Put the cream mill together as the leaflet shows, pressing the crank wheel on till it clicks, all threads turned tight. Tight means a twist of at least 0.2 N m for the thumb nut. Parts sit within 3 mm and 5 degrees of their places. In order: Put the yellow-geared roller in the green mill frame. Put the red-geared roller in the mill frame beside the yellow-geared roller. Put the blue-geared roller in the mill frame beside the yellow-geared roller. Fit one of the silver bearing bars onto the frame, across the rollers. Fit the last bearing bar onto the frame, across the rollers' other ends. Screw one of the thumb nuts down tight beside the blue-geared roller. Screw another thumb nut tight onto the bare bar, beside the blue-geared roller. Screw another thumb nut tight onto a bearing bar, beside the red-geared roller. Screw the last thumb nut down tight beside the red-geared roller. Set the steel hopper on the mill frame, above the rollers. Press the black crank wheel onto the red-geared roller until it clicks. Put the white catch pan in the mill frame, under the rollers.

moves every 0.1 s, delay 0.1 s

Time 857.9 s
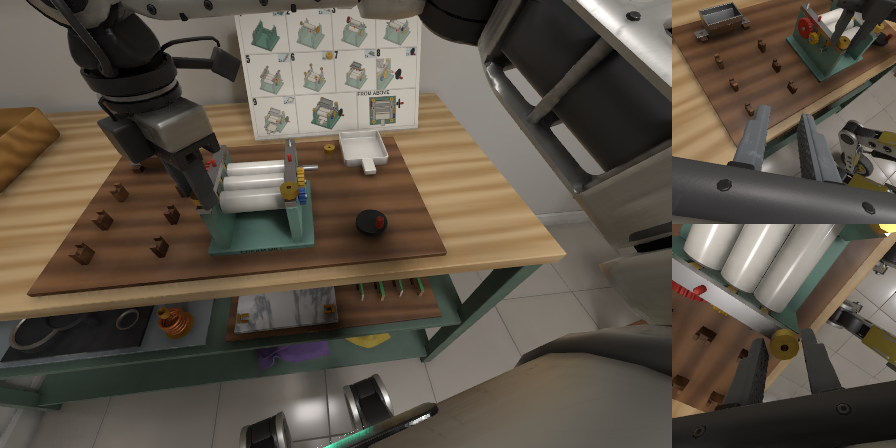C550 R451562316500600500593500463031e523507323 L394534284544564563582500442026e377534187 E481550

R500500500501444500500
R500500500501444500500
R500500500500444500500
R500500500500444500500
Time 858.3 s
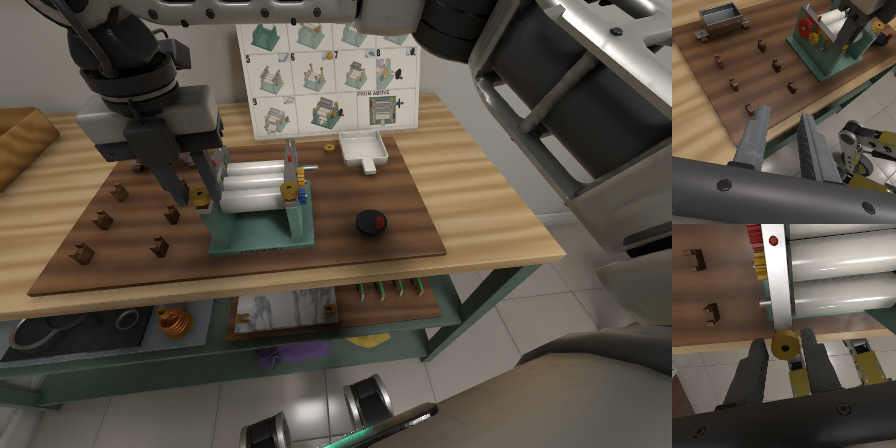C550 R451562316500600500584500555031e523511323 L394534284544564563582500442026e377534187 E481550

R500500500500444500500
R500500500500444500500
R500500501500444500500
R500500500500444500500
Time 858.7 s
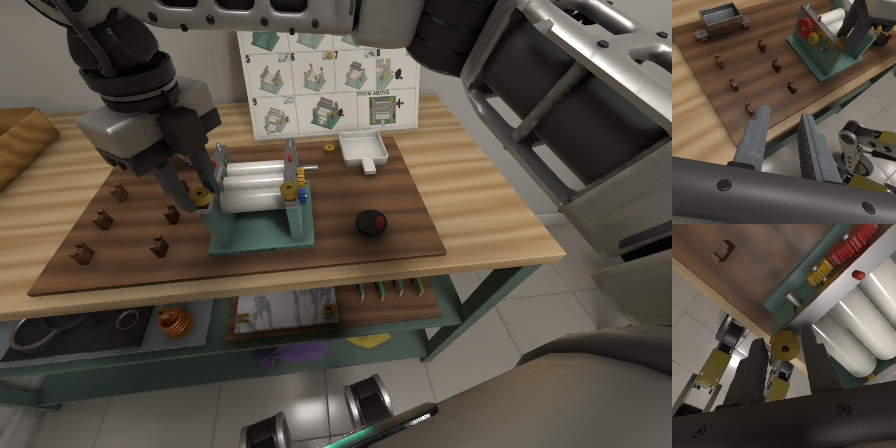C550 R451562316500600500524500597031e522514324 L394534284544564563582500442026e377534187 E481550

R500500500500444500500
R500500500500443500500
R500500500500443501500
R500500500500444501500
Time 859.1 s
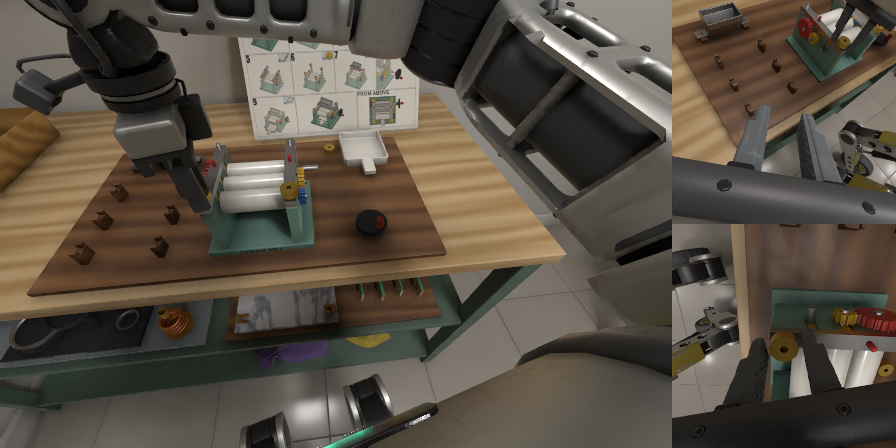C550 R451562316500600500433500574031e522516325 L394534284545564563582500442026e377534187 E481550

R500500500501444500500
R500500500501444500500
R500500500500444500500
R500500500500444500500
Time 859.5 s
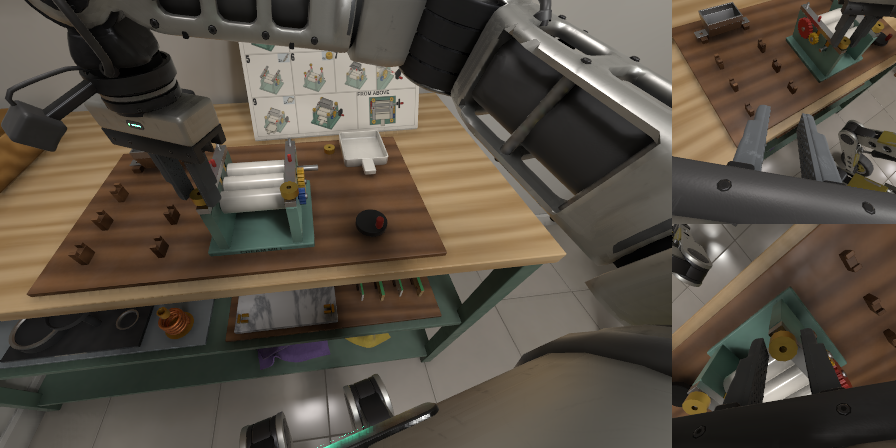C550 R451562316499600500400499509031e522518325 L394534284545564563582500442026e377534187 E481550

R500500500500444500500
R500500500501444500500
R500500500501448500500
R500501500500467500500
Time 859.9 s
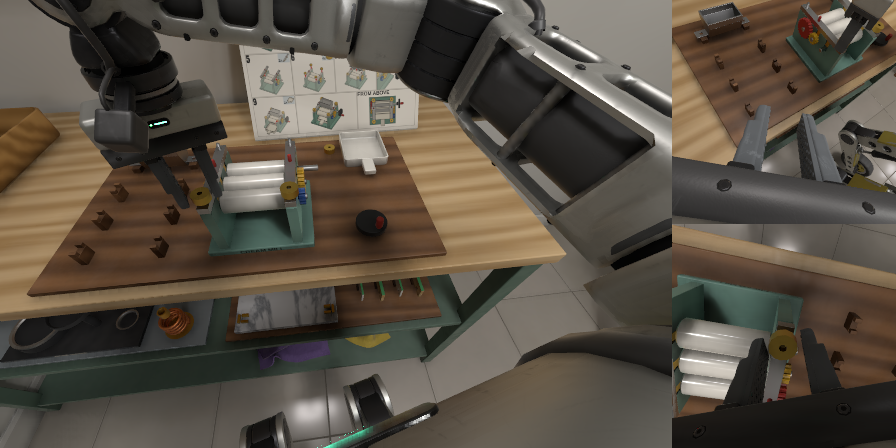C550 R451562316499600500427500431031e522519325 L394534284544564563582500442026e377534187 E481550

hold
hold
hold
R500499500500524500469
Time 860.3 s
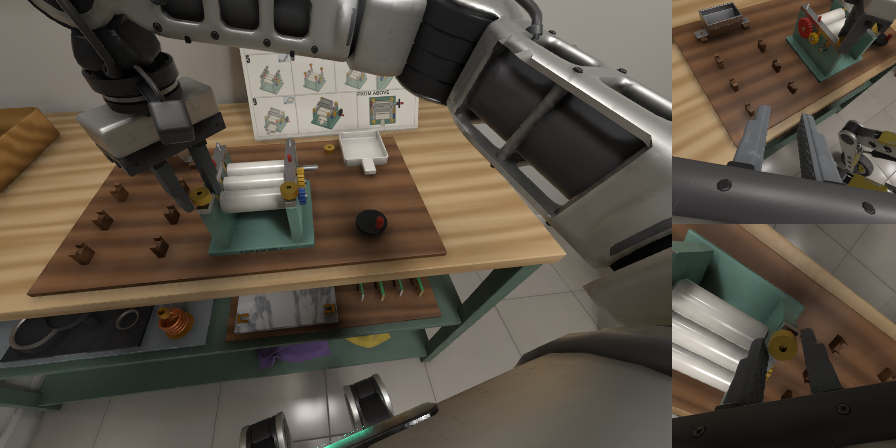C550 R451562316499600500442499419031e522520325 L394534284544564563582500442026e377534187 E481550

R500500500500548499500
R500500499500555500500
R500500499500556500500e501493499
R500500499499556500500
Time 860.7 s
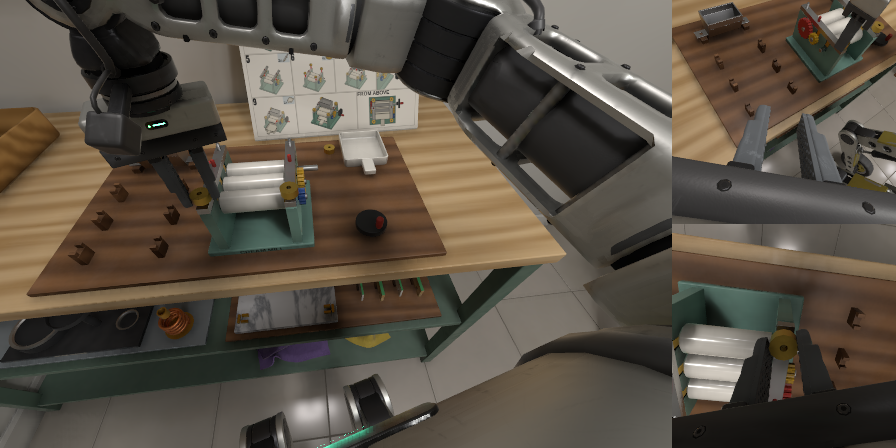C550 R451562316500600501404500473024e522518325 L394534284544564563582500442026e377534187 E481550

R499500499499556500500
R499500499499556500500
R499500499500556500500
R499500499500556500500
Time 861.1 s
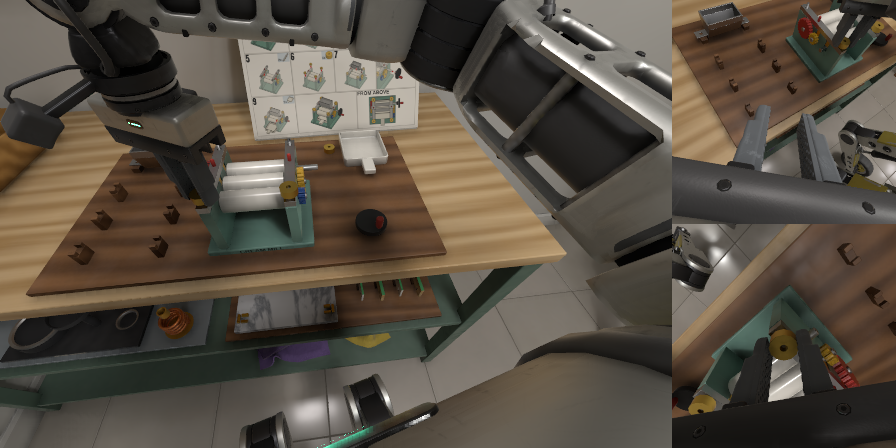C550 R451562316500600500416500555024e522515324 L394534284544564563582500442026e377534187 E481550

R499500499499556500500
R499500499499556501500
R498500499500557501500
R498500500500557500500
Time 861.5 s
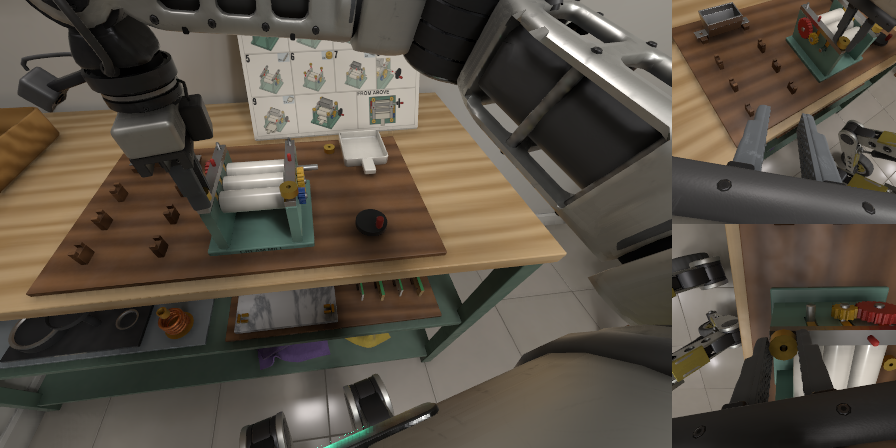C550 R451562316500600500498500600024e523513324 L394534284544564563582500442026e377534187 E481550

R498500500499556500500
R498500500500556501500
R498500500500556501500
R498500500500556501500
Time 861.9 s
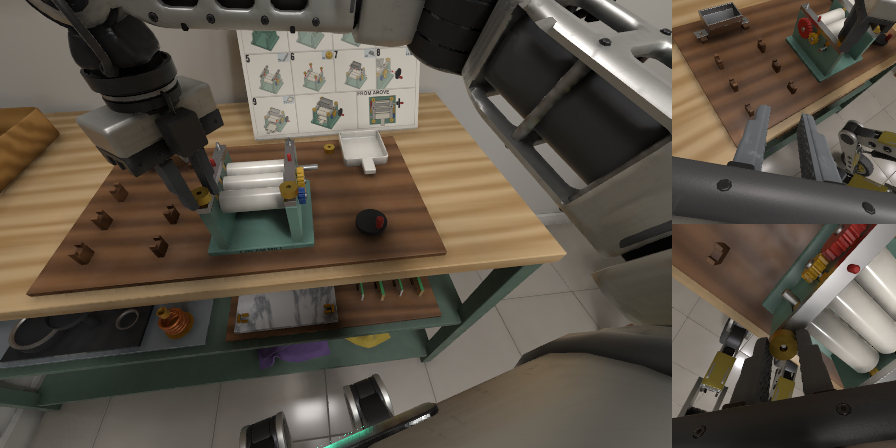C550 R451562316500600500567500575024e523511324 L394534284544564563582500442026e377534187 E481550

R498500500500556501500
R499500500500557501500
R499500501500557501500e501488497
R499500501500556501500
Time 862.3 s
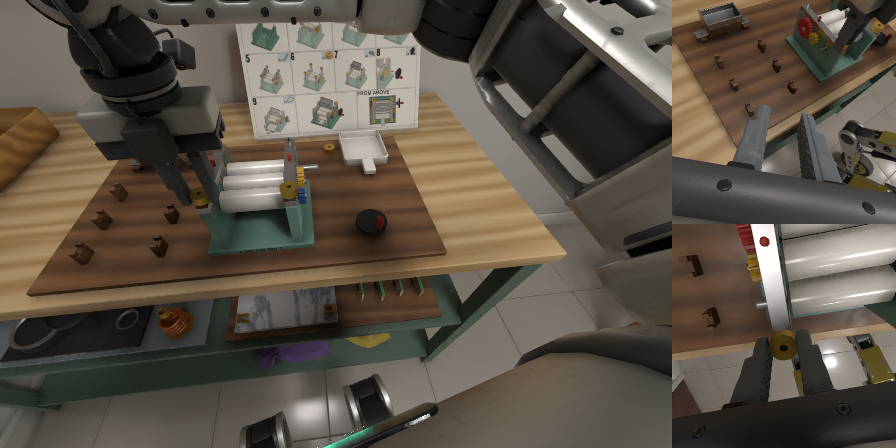C550 R451562316500600500599500487024e523507323 L394534284544564563582500442026e377534187 E481550

R499500501500556501500
R499500500500556500500
R499500500500552500500
R500500500500532501500
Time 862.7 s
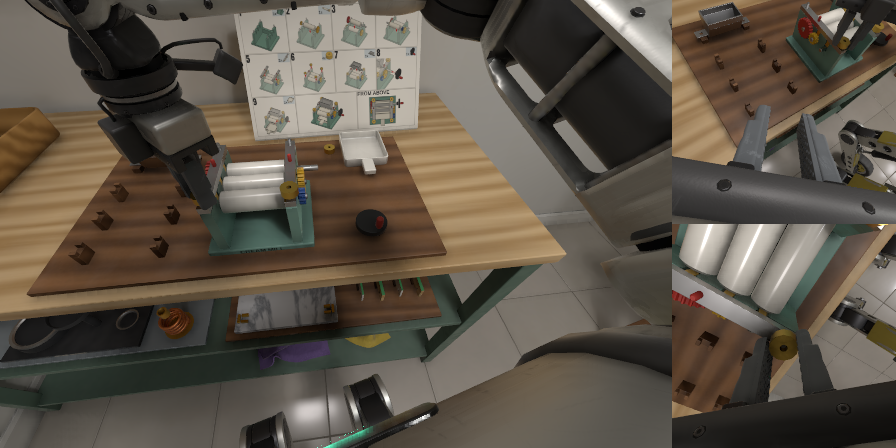C550 R451562316500600500565500424024e523503321 L394534284544564563582500442026e377534187 E481550

R500500500500508501510
R500500500500478500507
R500500500500455500500
R500500500500445500500
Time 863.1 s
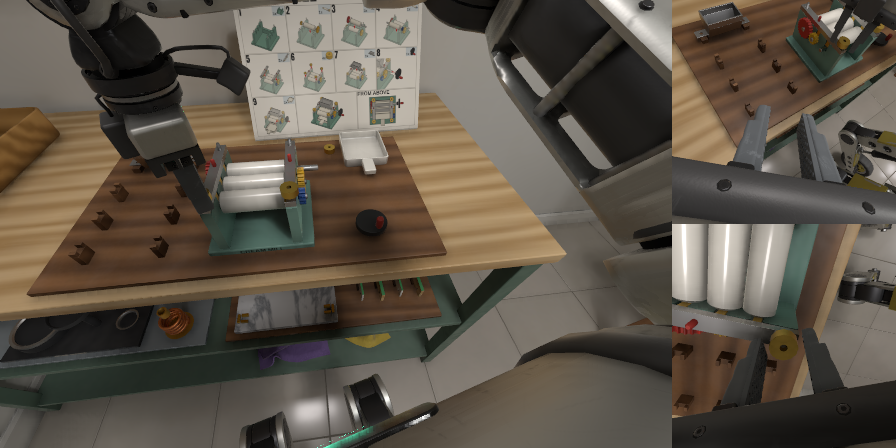C550 R451562316499600500576500435031e523505322 L394534284544564563582500442026e377534187 E481550

R500500501501444500500
R500500500500444500500
R500500500500444500500
R500500500500444500500
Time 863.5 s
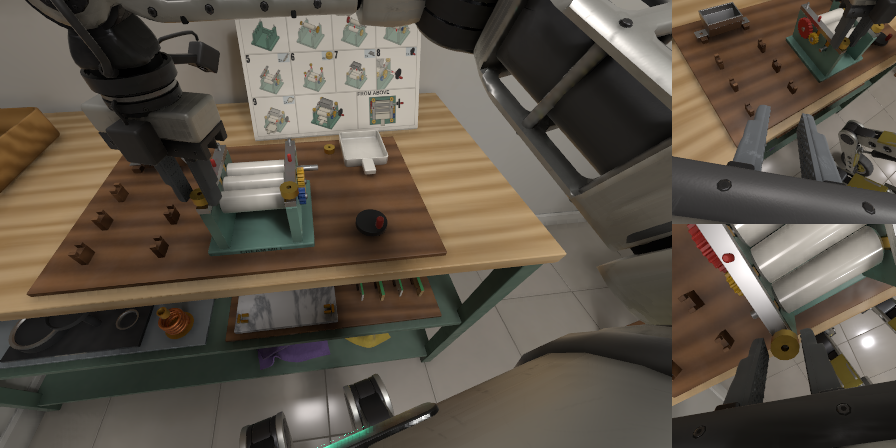C550 R451562316500600499600500505031e523509323 L394534284544564563582500442026e377534187 E481550

R500500500500443500500
R500501500500443501500
R500500500500444501500
R500500500501444500500
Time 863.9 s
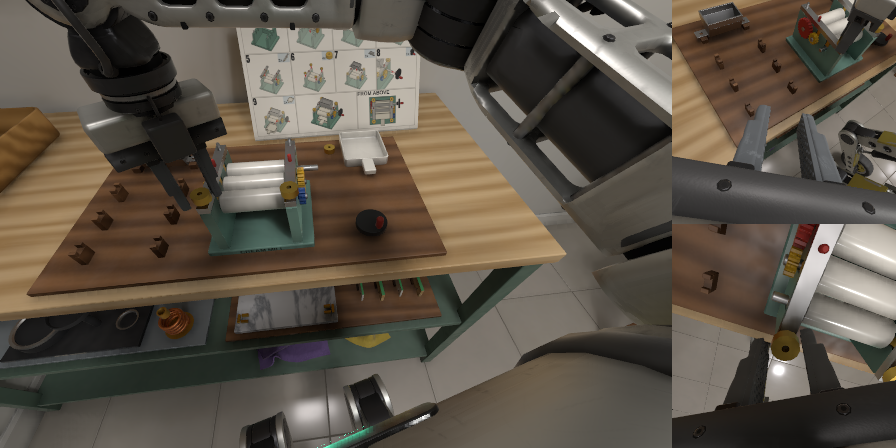C550 R451562316500600499561501579031e523512324 L394534284544564563582500442026e377534187 E481550

R500500500501444500500
R500500500500444500500
R500500501500444500500
R500500500500443500500
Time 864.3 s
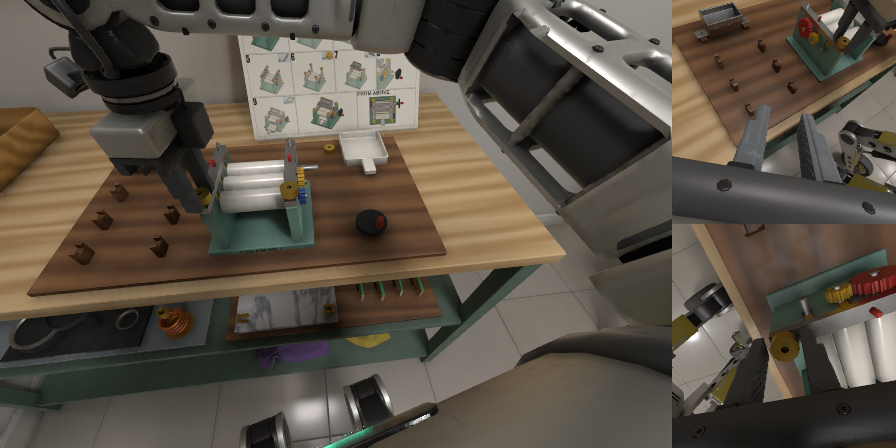C550 R451562316500600500480500598031e522515324 L394534284544564563582500442026e377534187 E481550

R500500500500443500500
R500500500500444500500
R500500500501444500500
R500500500501444500500
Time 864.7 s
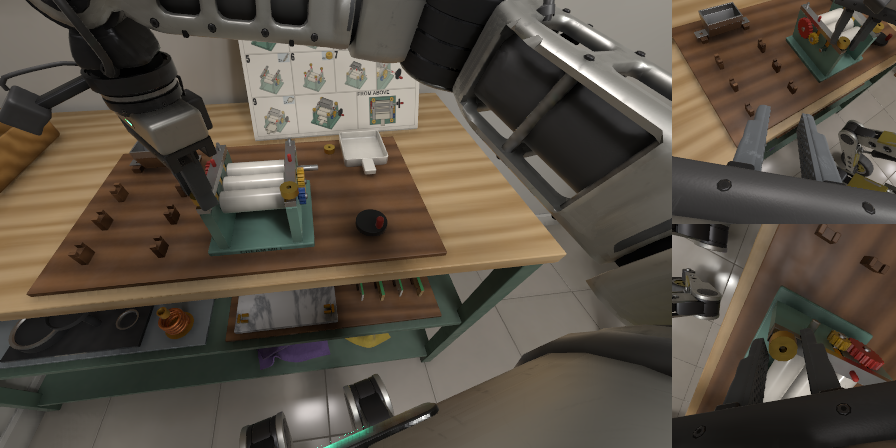C550 R451562316500600500413500549031e522517325 L394534284544564563582500442026e377534187 E481550

R500500500500444500500
R500500500500444500500
R500500500500444500500
R500500500500443500500
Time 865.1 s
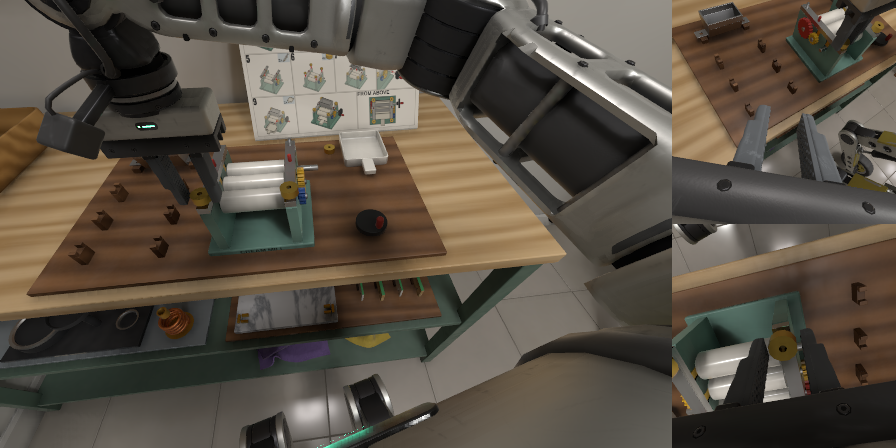C550 R451562316499600500406500466031e522519325 L394534284545564563582500442026e377534187 E481550

R500500500500443500500
R500501500501444500500
R500501500501448500500
R500500500500468500500
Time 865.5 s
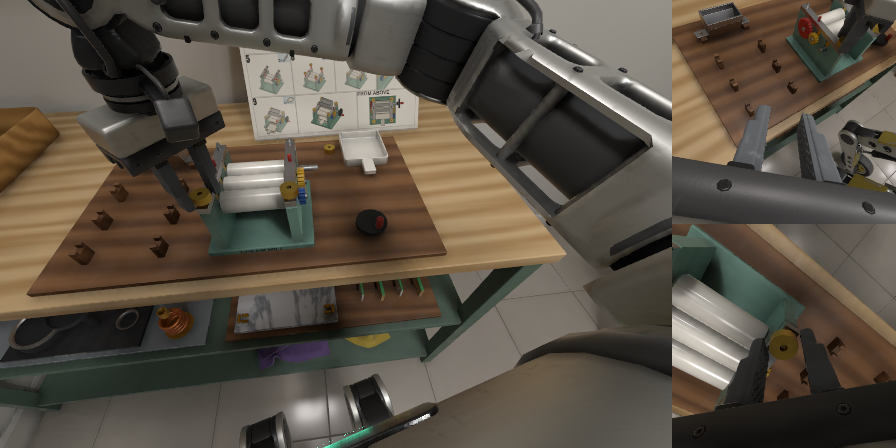C550 R451562316499600500473500404031e522520325 L394534284544564563582500442026e377534187 E481550

R500499500500489500500
hold
hold
R500500500500524500469
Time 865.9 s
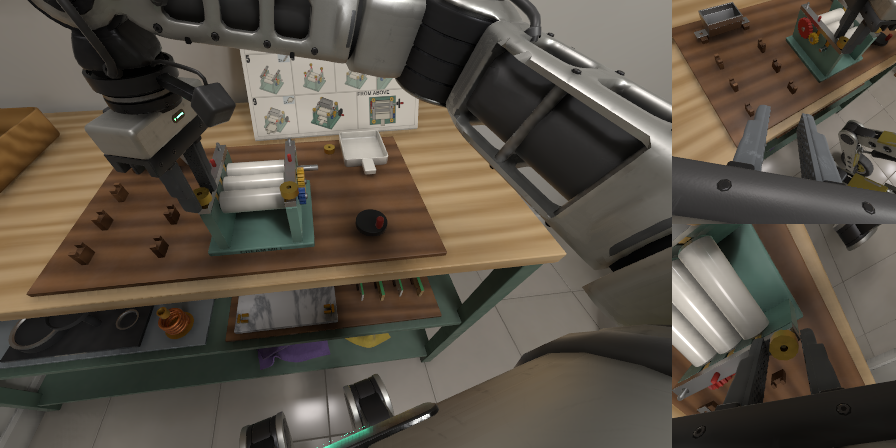C550 R451562316499600500483500402031e522520325 L394534284544564563582500442026e377534187 E481550

R500500500500548500500
R500500500499556500500
R500500500499556500500
R500500500500556500500
